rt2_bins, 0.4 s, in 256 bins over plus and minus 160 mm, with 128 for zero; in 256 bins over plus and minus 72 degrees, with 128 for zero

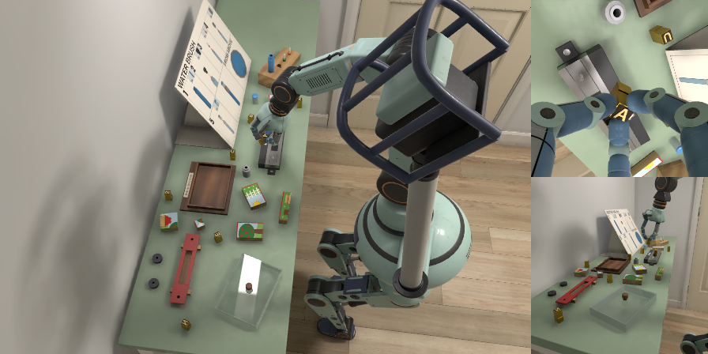R 368 -79 132, 28 -6 -96, 68 -69 24, 12, tips 0 -11 145, 13 8 147, -13 7 147. Base. Camera 90 792 1243, 17 -54 -82, -95 -30 0

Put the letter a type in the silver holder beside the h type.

0 123 79 110 132 148 86 255 128 128 128 128 128 128 128 128 128 128 128 128
